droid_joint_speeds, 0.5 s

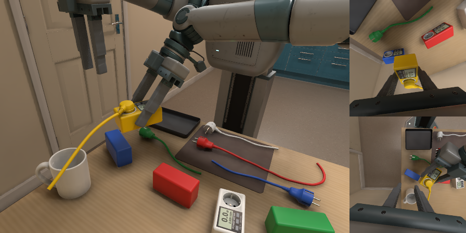R joints 107 28 -93 85 -73 96 -122, 651 -147 273, -4 2 -100, 1 100 2, 45. L joints 98 20 -99 116 -121 73 -100, 622 -39 163, 53 -22 -82, 40 92 0, 60. Torso joints 660. Camera 956 313 434, -72 -50 -49, -59 80 5

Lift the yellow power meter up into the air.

[-0.08, -0.19, 0.00, -0.03, -0.01, -0.09, 0.16, 0.65, 0.02, 0.01, 0.02, -0.05, 0.12, -0.13, -0.27, 0.61, 0.000]
